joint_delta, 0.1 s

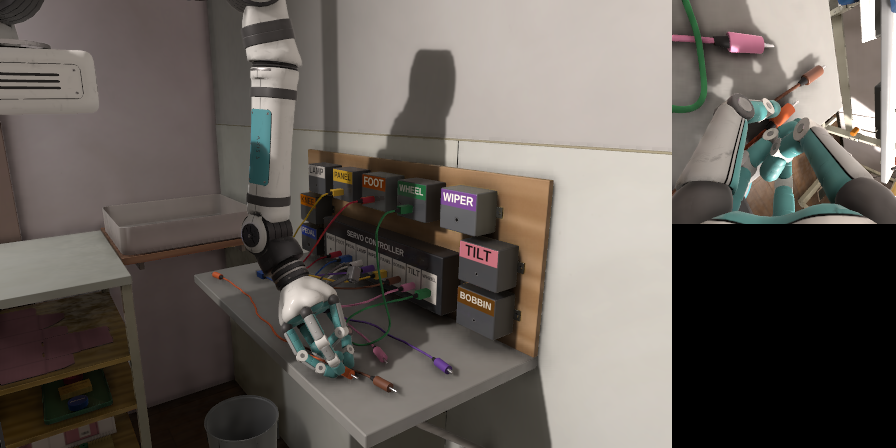R joints 15 81 104 55 -44 89, 445 -253 18, 16 -64 -75, -93 -35 10, 17, tips 0 -20 147, -20 6 98, 9 13 147, -8 10 147, 10 3 129. Torso joints 970. Base. Camera 85 -833 415, 51 83 -24, 85 -53 -2

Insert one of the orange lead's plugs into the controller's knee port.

R503503501497499500501t500501499i500500500m500500500r499501500l500500500 B500500500
